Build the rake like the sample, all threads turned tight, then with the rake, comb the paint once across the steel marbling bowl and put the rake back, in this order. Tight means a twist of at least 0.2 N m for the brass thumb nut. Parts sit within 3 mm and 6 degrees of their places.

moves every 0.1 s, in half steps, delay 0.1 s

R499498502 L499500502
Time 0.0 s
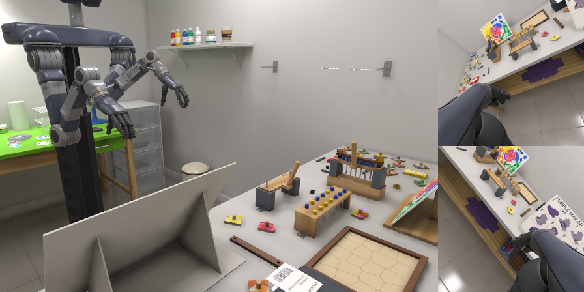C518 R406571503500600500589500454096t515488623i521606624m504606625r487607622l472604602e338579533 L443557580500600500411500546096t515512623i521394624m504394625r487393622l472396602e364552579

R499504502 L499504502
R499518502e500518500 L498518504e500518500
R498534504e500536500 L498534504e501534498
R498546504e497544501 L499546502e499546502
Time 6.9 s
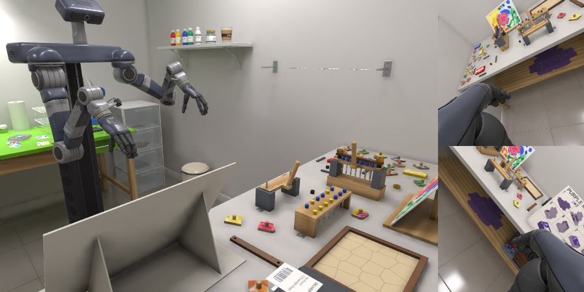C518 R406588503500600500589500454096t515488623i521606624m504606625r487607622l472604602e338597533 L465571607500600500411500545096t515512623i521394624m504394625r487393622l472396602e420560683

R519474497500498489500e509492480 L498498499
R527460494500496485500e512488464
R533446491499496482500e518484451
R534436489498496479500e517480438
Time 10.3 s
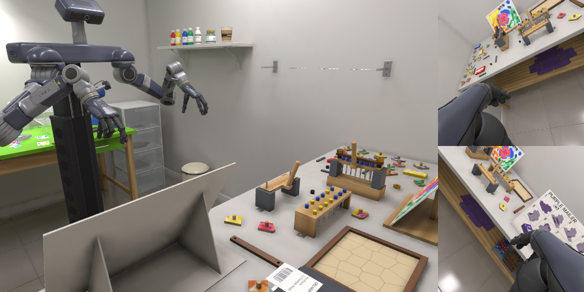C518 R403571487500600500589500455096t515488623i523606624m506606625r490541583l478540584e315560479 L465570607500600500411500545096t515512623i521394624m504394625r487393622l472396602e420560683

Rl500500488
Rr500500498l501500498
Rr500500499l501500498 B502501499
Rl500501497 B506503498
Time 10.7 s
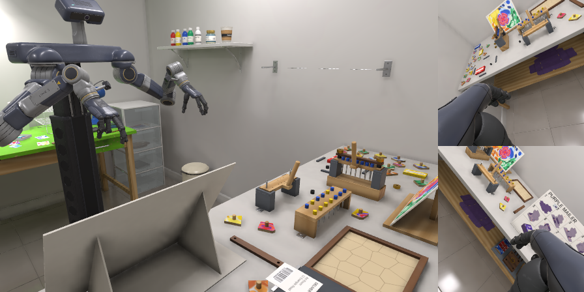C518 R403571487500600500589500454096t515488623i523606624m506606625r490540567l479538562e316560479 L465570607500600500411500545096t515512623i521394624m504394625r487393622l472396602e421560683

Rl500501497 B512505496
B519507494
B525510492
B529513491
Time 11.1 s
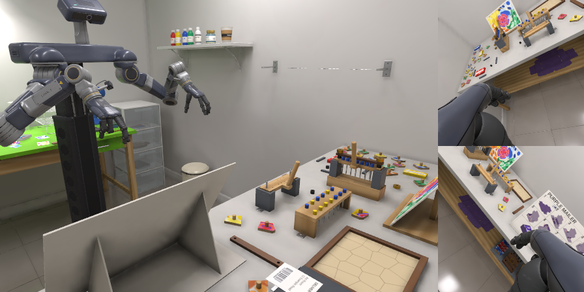C518 R409571485500600500588500453096t515488623i523606624m506606625r490540566l478539560e322560479 L473570604500600500412500547096t515512623i521394624m504394625r487393622l472396602e430560681

B534515489
B539516488
B544517486
B547519485
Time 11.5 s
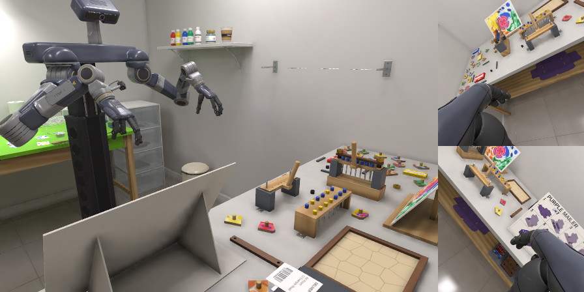C518 R421571482500600500587500450096t515488623i523606624m506606625r490540566l478539560e335560477 L488570599500600500413500550096t515512623i521394624m504394625r487393622l472396602e451560675

B551521484
B554522483
B557523482
B559524481
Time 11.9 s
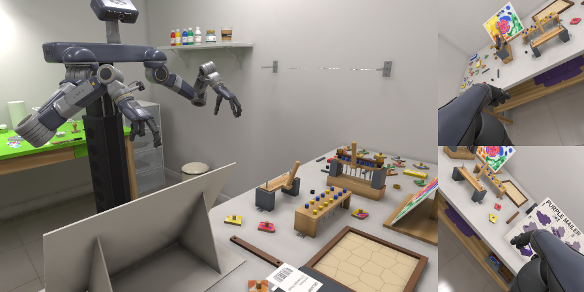C518 R439571475500600500584500446096t515488623i523606624m506606625r490540566l478539560e354560475 L513570588500600500416500554096t515512623i521394624m504394625r487393622l472396602e480560667

B560524481
R497500501 B561524480
B561525480
B561525481
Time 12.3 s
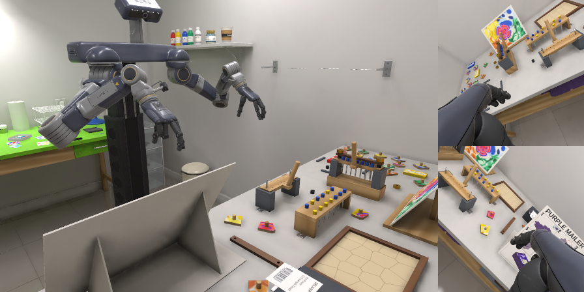C518 R463571465500600500580500440096t515488623i523606624m506606625r490540566l478539560e375560471 L544570573500600500420500560096t515512623i521394624m504394625r487393622l472396602e513560655

B560524481
B558523481
B556523482
B554522483
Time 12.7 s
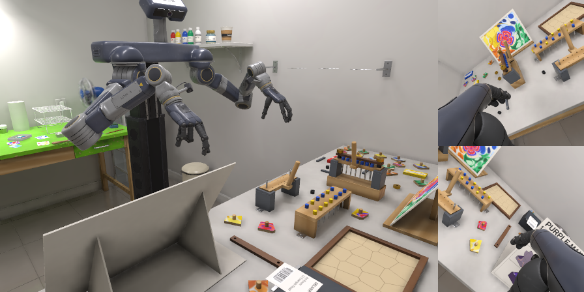C518 R483571455500600500577500436096t515488623i523606624m506606625r490540566l478539560e395560466 L569571558499600500423500564096t515512623i521394624m504394625r487393622l472396602e543560642

B551521484
B548519485
B544518486
B539516487
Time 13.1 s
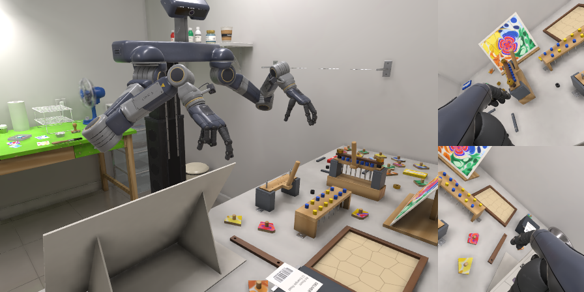C518 R499571445500600500574500432096t515488623i523606624m506606625r490540566l478539560e412560461 L590571544499600500426500568096t515512623i521394624m504394625r487393622l472396602e567560629

B534514489
B529512491
B523510493
B518507494
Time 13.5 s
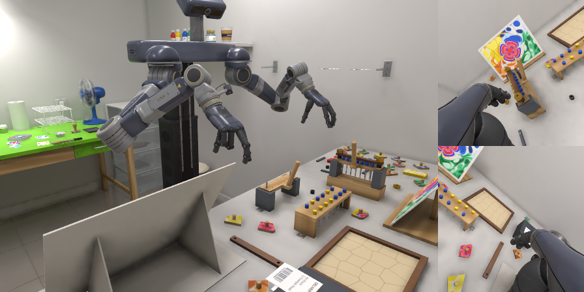C518 R507571440500600500572500430096t515488623i523606624m506606625r490540566l478539560e421560457 L601571536499600500428500570096t515512623i521394624m504394625r487393622l472396602e582560621

B512505496
B506503498
hold
hold
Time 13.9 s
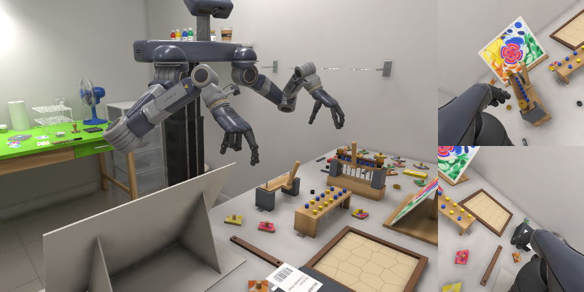C518 R510571438500600500571500430096t515488623i523606624m506606625r490540566l478539560e424560456 L606571533499600500429500570096t515512623i521394624m504394625r487393622l472396602e586560619

hold
hold
hold
hold
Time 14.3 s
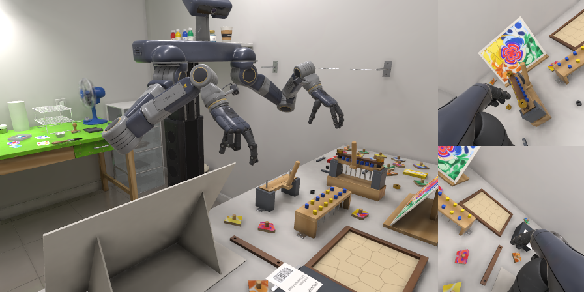C518 R510571438500600500571500430096t515488623i523606624m506606625r490540566l478539560e424560456 L605570533500600500429500570096t515512623i521394624m504394625r487393622l472396602e586560619

hold
hold
R517502501t500504501i500493501m500496500
R542508499t500512501i500485501m500488500
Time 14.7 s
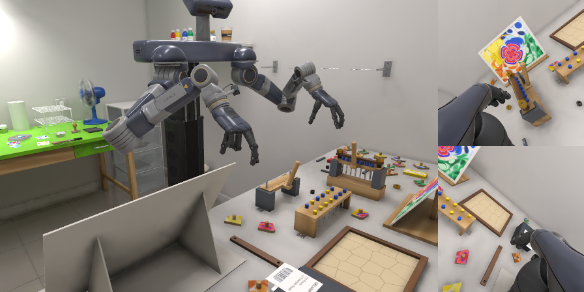C518 R510571438500600500571500430096t515488623i523605624m506606625r490540566l478539560e425560456 L605570533500600500429500570096t515512623i521394624m504394625r487393622l472396602e586560619

R567514497i501486501m500488500
R584516494t500513500i501489500m500488500
R596518495t500512500i500489500m500488500
R600518497498498499500t500513500i500489500m500488500e581484475
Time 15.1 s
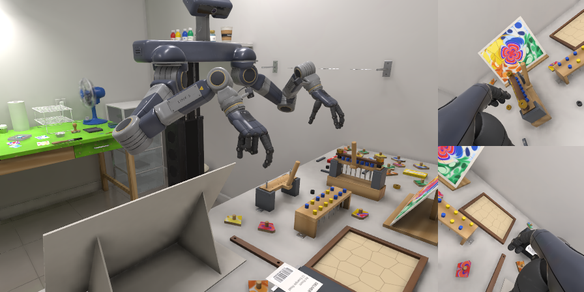C518 R526574437500600500571500430072t515503624i524588626m506592625r490540566l478539560e440559450 L605571533500600500429500570096t515512623i521394624m504394625r487393622l472396602e586560619

R600518497t500513500i500489500m500488500e583482481
R601518495t500512500i500488500m500488500e586484489
R603520496t500510500i500488500m500488500e588486496
R601522495t500509500i500487500m500488500e585486501
